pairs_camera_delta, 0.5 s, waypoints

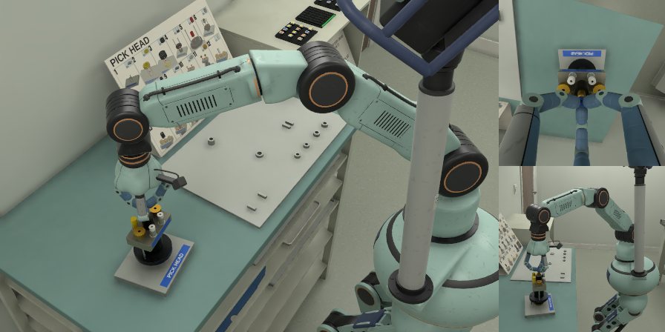R -216 90 1116, -1 70 71, -78 44 -45, 6, tips 0 -12 132, 10 5 132, -9 5 132. Base. Camera 1041, 1 -71 -70

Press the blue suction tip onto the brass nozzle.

position x=+0 y=+0 z=+0 grip=+38 thumb thumb_x=+0 thumb_y=-21 thumb_z=+2 index index_x=+19 index_y=+11 index_z=+1 middle middle_x=-19 middle_y=+12 middle_z=+1 | base forward=+0 left=+0 turn_left=+0.0
